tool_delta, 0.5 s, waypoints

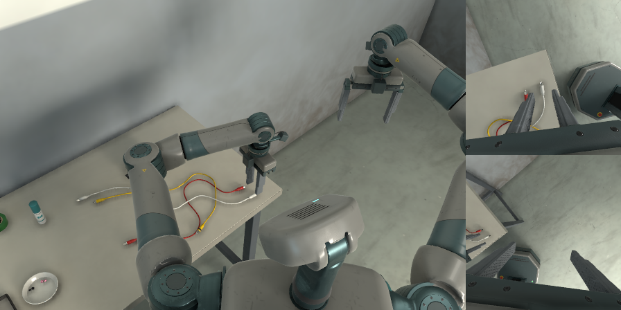R 416 829 953, 0 100 0, 100 0 -4, 128. L 101 1076 883, 0 100 0, 55 0 -83, 40. Camera 1943, 2 73 69, 100 -3 0

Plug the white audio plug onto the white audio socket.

R498500499500500500500 L499500499500500500500
